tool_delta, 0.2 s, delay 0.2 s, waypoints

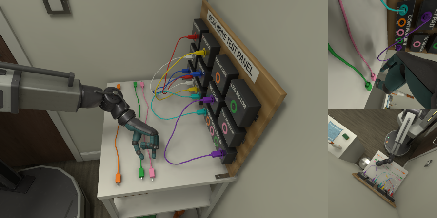R -40 598 350, 9 67 -74, 99 -1 11, 10, tips 15 27 121, 15 67 123, 6 37 87, -9 32 78, -18 32 70. Base. Camera 644, 2 72 69, 100 -2 0

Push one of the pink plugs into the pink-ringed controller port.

R500507514499496496499t499501500i500500500m500500500r500500499l500500499 B500500500
